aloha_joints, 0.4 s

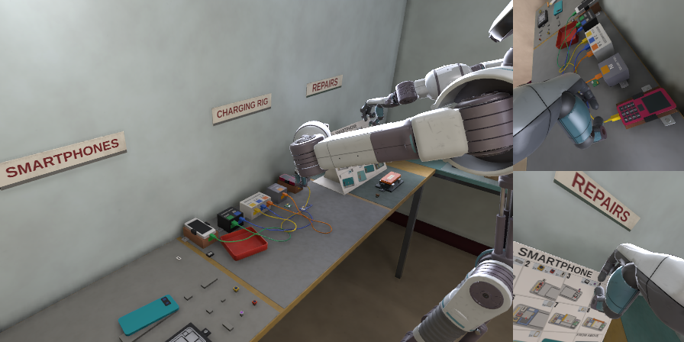R joints 114 72 -123 109 34 -42 79, 719 -445 282, 26 0 -97, 95 -17 26, 4, tips 24 41 133, 27 76 136, 9 54 93. L joints 74 13 -82 69 60 -100 161, 726 -18 72, 9 -32 -94, 25 -91 33, 9, tips 25 -38 134, 27 -79 135, 9 -54 92. Torso joints 558. Base. Camera -235 1059 825, 70 -57 -44, -63 -78 0
[1.288, 0.227, -1.433, 1.208, 1.050, -1.741, 2.810, 0.07, 0.025, -0.038, 0.134, 0.027, -0.079, 0.135, 0.009, -0.054, 0.092, 1.992, 1.257, -2.151, 1.895, 0.591, -0.726, 1.379, 0.03, 0.024, 0.041, 0.133, 0.027, 0.076, 0.136, 0.009, 0.054, 0.093, 0.558, 0.000, 0.000, 0.000]

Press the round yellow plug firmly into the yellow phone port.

[1.256, 0.206, -1.428, 1.165, 1.030, -1.655, 2.799, 0.07, 0.025, -0.038, 0.133, 0.027, -0.079, 0.135, 0.009, -0.054, 0.092, 1.993, 1.259, -2.150, 1.896, 0.591, -0.725, 1.378, 0.03, 0.024, 0.040, 0.134, 0.027, 0.076, 0.136, 0.009, 0.054, 0.093, 0.558, 0.000, 0.000, 0.000]
